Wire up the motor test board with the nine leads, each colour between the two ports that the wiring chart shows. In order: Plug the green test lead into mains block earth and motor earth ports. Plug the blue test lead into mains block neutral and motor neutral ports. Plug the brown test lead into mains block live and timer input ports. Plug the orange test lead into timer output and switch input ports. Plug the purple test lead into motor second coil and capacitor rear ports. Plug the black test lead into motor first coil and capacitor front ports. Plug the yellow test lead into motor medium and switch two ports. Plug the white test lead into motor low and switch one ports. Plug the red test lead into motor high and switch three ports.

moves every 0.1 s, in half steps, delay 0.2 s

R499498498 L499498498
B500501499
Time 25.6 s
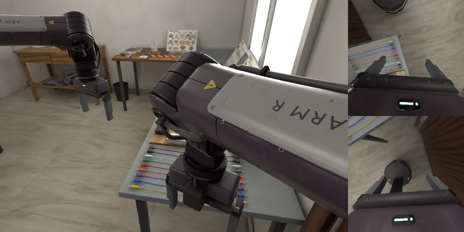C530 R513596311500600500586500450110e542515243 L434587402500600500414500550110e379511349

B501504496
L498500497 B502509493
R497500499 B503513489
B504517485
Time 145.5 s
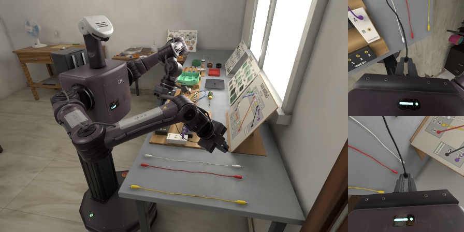C530 R546629407560576525562436545010e436589363 L483611450467588466447453429010e502558550

R387432498547528523500 L578454483478526470500
R390436510546528525500 L581474475481526471500
R394438517546528525500e430492476 L578488469481526473500
R404442525545528528500e437484482 L575498467482528475500
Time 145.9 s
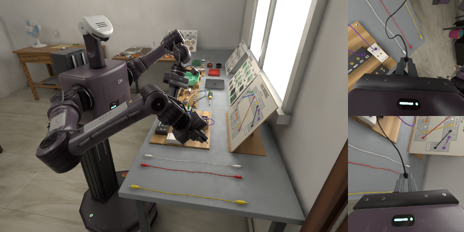C530 R522613405555574540579438506010e419589354 L500601447478587457425457450010e499554551

R413448530544526531500e449488488 L568500465485528476500
R429460532544526531500 L557500466488526479500
R446470531543528531500 L547498468489526481500
R460482529540528535500 L533498472492526482500
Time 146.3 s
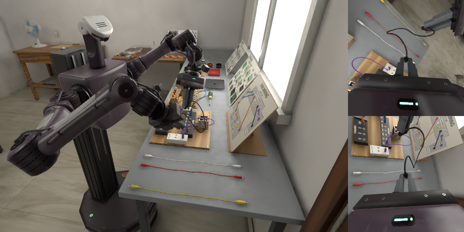C530 R503603410550569552587461470010e406587351 L515600439483586451410467472010e500552545

R472492526539528537500 L523500479492524482500
R482496519536526536500 L513500485493524484500e495488480
R491498515531524534500 L507498490496522486500
R496498511525522531500 L502496495498518490500
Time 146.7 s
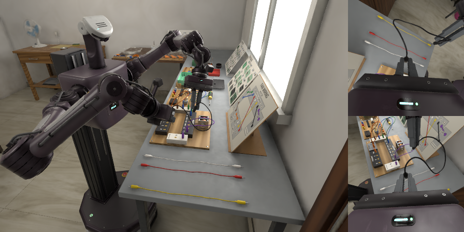C530 R497600415543566562583497445010e403589351 L521601433485585450403478492010e500550539

R497500508519516522500 L499500498499514492500
R498500505510508513500
L497498503499502498500
L499498503
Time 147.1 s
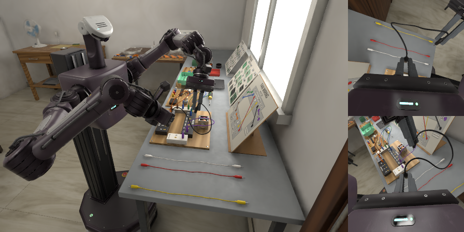C530 R496600416540564566574520436010e405590351 L522601432485586450401484503010e499548538

hold
B500500501
B498499509
B496497523
B493495539
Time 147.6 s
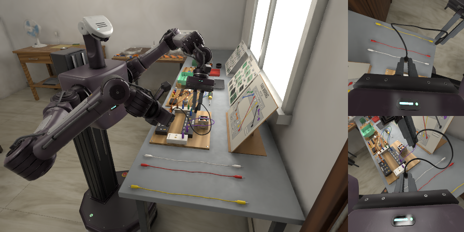C530 R497600416539564566574520436010e406590351 L522601432485585450401484503010e498548538

B491493552
B489492562
L497498503 B488491567
B488491567
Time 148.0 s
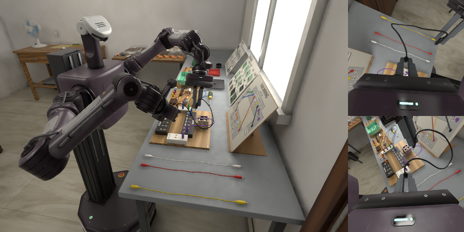C530 R501600431528564571583520449010e421590352 L524600451493585449402484487010e484548552

B489491563
B490492555
B492494543
R498498500 B495497528
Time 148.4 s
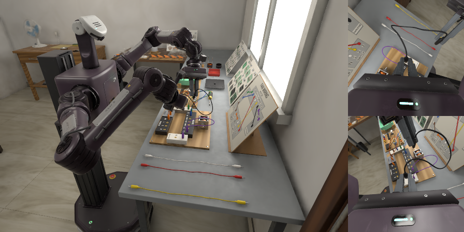C530 R503600450514564576592520466010e440590357 L522600474503585448406484469010e464548565

B498499512
hold
hold
hold
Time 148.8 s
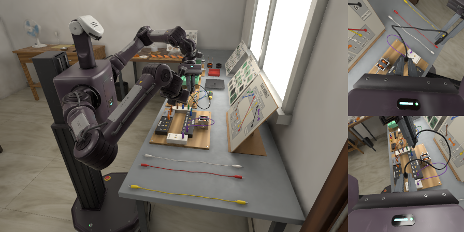C530 R503600455510564576593520471010e445590359 L520600480506585448408484464010e458548567

hold
hold
hold
hold
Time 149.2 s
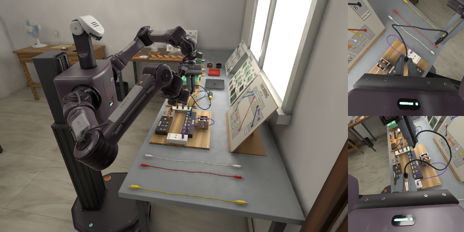C530 R503600455510564576593520470010e445590359 L521600480506585448408484464010e458548567

R496532506 L496532502
R492568510498500498500 L492568504498500496500
R488596518492500488500 L488596508488500484500
R484610526484500480500 L484608510478502472500
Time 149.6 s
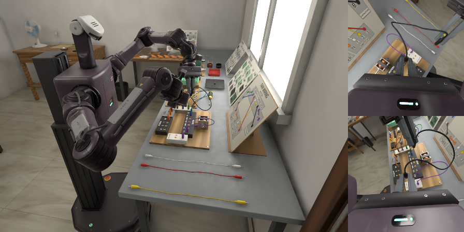C530 R503608455510564576593520470010e443593358 L520608480507585448408485464010e459552570

R484610526482500478500 L482606510474502470500
R488598514486502480500 L488594508476500474500
R494580504492502488500 L494578502486500484500e494550528
R496558500 L496558498
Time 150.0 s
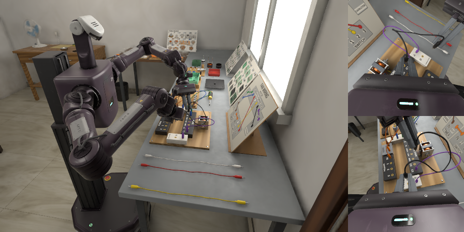C530 R500631460521570568595502469010e440599356 L518631482522573435406498466010e456570586

R498530498 L498532498
R498510498
hold
hold
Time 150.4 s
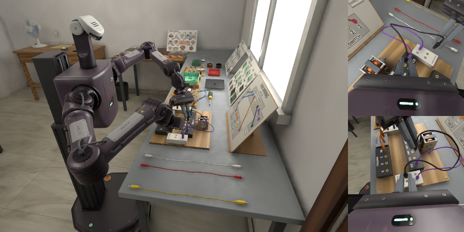C530 R500640460522571567595500469010e438601356 L517639481524571433406500466010e456573587

hold
hold
hold
hold
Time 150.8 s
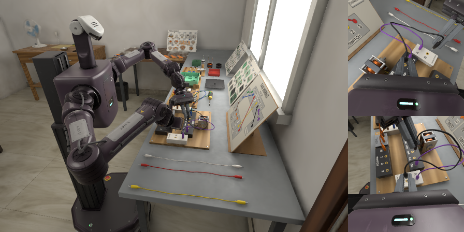C530 R500640460522571567595500469010e438601356 L517639481524571433406500466010e456573587

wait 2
R498516500 L498518502
R498534500 L498536502
R498536500 L498536500
R498526500 L498526500
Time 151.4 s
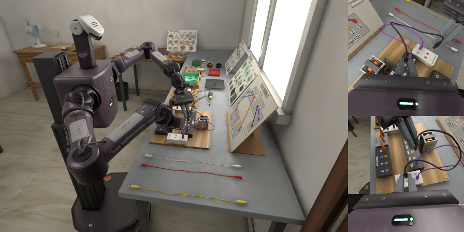C530 R500643460522571567595500469010e438602356 L517643481524571433406500466010e457575587

R498518500 L498518500
R498512500 L498514502
R498510500 L498510502
R498510500 L498508500
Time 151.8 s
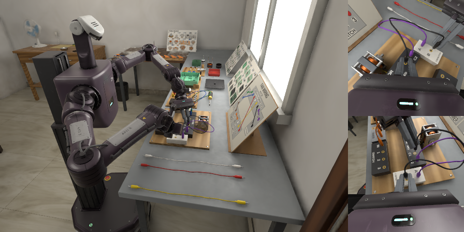C530 R500648460522571567595500469010e437603356 L517648481524571433406500466010e458577587

R498510500e504498502 L498510500
R498510500 L498510500
R498506500 L498508502
hold
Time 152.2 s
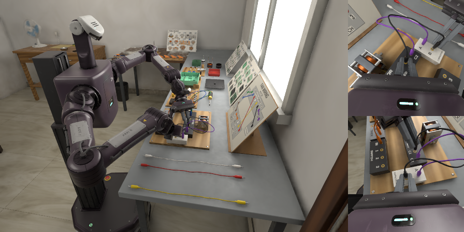C530 R500650460522571567595500469010e437603356 L517650481524570433406500466010e458578586

hold
R498504500
hold
R498510500 L498510500
R498516500 L498516500
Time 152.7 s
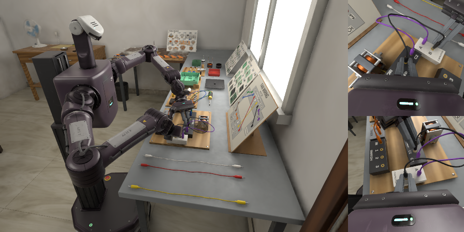C530 R500650460522570568595500469010e437603356 L517650481524570433406500466010e458578587

R498518500 L498518500
R498520500 L498520500
R498522500 L498524500
R498524500 L498526500
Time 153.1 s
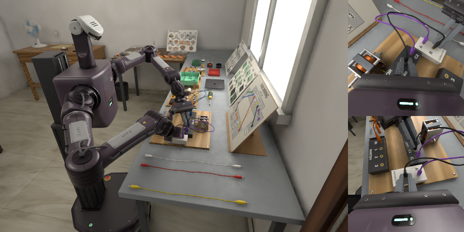C530 R500652460523570568595499469010e436604356 L517652481525570433406501466010e458579586

R498518500
L498520502
hold
hold
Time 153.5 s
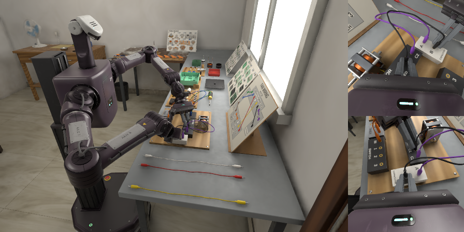C530 R500653460523569568595499469010e436604356 L517652481525569432406501466010e459580586

R498506500 L498506502
R498496500 L498496502
R498494500 L498494502
hold
hold
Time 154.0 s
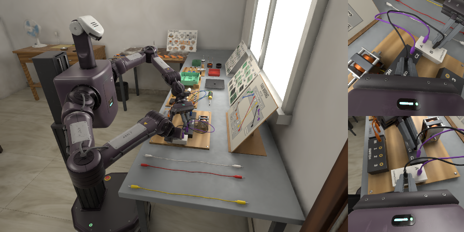C530 R500653460522571567595501469010e437604356 L517652481523571433406499467010e459579586

hold
R498498500 L498498502
R498502500500500500510 L498502502500500498510
R498502500500500500507 L498502502500500500507
hold
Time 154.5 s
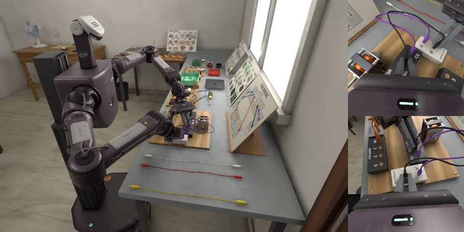C530 R500653460522571567595500469010e437604356 L517652481524571433406500466010e459579586

L498502502500500500500
hold
hold
R496496498
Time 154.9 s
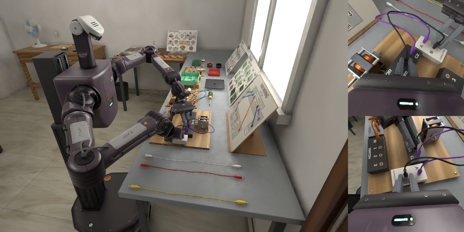C530 R500653460522571567595500469017e437604356 L517653481524571433406500466017e459580586

R492482486 L494490508
R487464468 L490478518e486486512
R479440452 L488460528e476482520
R477418440 L487442534e468478525
